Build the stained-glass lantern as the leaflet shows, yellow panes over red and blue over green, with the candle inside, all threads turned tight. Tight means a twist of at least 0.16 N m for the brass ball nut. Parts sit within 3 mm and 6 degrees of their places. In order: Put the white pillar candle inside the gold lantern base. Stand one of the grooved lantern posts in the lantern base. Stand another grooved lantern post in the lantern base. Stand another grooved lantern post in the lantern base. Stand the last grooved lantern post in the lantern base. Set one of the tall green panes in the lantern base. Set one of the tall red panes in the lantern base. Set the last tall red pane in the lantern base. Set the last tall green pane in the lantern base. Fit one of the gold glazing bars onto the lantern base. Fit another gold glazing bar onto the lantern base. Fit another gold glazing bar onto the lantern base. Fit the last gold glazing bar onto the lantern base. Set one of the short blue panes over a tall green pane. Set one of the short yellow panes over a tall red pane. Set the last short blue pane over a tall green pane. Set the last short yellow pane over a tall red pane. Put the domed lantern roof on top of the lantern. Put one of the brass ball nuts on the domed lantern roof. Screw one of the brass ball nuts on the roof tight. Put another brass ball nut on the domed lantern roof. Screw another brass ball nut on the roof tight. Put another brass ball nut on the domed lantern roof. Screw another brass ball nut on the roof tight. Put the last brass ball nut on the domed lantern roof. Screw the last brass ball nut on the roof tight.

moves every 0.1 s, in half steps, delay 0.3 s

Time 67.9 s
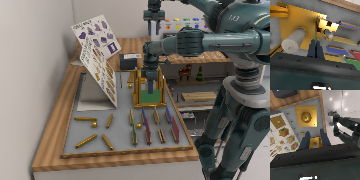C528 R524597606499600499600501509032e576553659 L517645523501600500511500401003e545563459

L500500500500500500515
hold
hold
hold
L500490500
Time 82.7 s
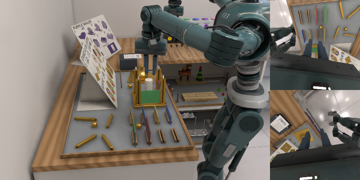C528 R554597637499600500597501475032e621553669 L515600476501600501402501519018e559554417

L495602461499478502500
L496592476499486502500
L499572489
L499550494500498500500
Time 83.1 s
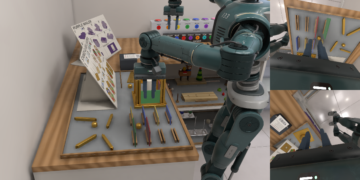C528 R554596637499600500597501475032e621553669 L513624463501600501400501494018e567564411

L500526500
hold
hold
hold
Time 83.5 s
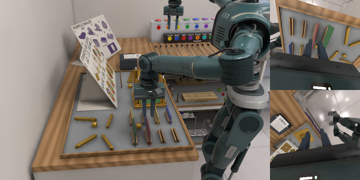C528 R554597637499600500597501475032e621553669 L513637460501600500401501489018e567565412

L500510500
L500522500
L500538500
L500546500e487498507
L500542500
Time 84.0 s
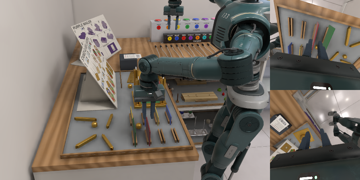C528 R554597637499600500597501475032e621552669 L513638461501600500401501489018e566566412

L500530500
L501516498
L500504500
hold
